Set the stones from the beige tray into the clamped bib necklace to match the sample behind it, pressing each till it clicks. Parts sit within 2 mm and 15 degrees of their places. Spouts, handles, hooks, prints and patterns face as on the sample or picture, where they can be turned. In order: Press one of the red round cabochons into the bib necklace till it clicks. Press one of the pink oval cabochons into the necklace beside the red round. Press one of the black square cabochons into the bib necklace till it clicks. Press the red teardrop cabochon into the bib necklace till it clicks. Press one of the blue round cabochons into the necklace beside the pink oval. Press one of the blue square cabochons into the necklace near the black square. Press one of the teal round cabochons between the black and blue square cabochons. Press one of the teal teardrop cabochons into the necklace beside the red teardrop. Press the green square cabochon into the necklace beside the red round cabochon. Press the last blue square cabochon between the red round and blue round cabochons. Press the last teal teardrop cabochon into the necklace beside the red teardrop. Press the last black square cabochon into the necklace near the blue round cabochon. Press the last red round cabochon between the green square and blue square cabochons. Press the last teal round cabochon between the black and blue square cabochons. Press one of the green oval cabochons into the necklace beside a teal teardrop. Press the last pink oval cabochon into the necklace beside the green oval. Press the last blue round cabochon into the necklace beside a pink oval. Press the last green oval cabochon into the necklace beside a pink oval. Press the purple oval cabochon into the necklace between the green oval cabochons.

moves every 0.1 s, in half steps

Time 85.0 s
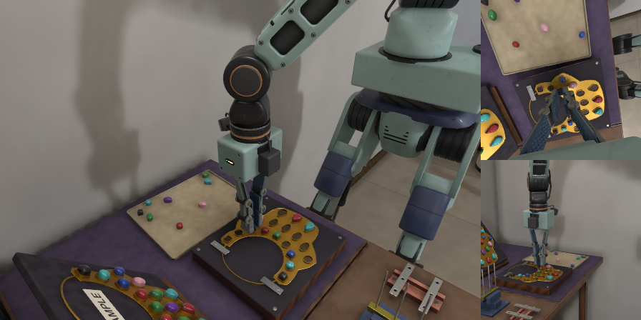C533 R502611368500600500568500573011e565481364

hold
R500502500500498500500
R500506500
R500512500
R500514500
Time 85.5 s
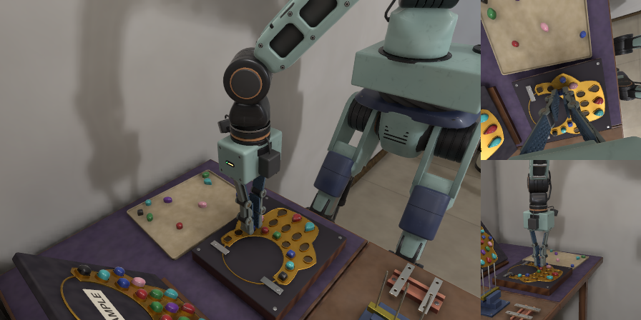C533 R502613368500600500568500574011e565482364

R500516500
R500520500
R500524500
hold
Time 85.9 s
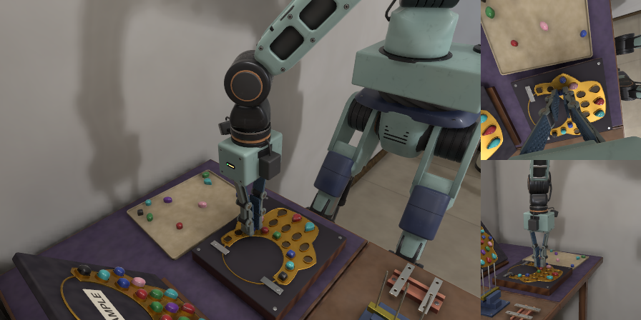C533 R502613368500600500568500574011e564482364

R500518500
R500510500
R500504500
R500498500
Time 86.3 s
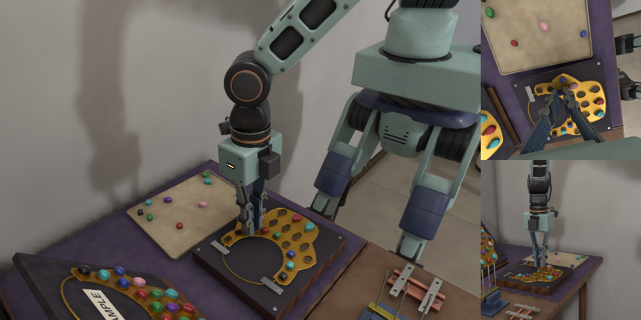C533 R502613368500600500568500574011e565482364

R500496500
hold
hold
R500496500500500500510
R500496500500500500504
